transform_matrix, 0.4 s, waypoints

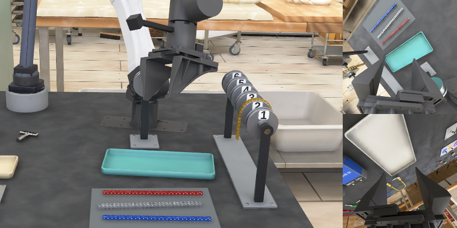R 350 -327 115, 31 29 -91, 3 95 31, 75. L 281 357 151, 45 -1 -89, -61 -73 -30, 68. Camera 1287 473 489, -93 -8 -35, -11 99 4
right matrix: -0.950 0.029 0.310 0.350 0.122 0.951 0.285 -0.327 -0.286 0.309 -0.907 0.115; gripper: 0.075
left matrix: 0.650 -0.612 0.451 0.281 -0.684 -0.730 -0.005 0.357 0.332 -0.305 -0.893 0.151; gripper: 0.068

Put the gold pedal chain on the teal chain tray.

left matrix: 0.452 -0.813 0.368 0.290 -0.884 -0.464 0.060 0.366 0.122 -0.352 -0.928 0.161; gripper: 0.062
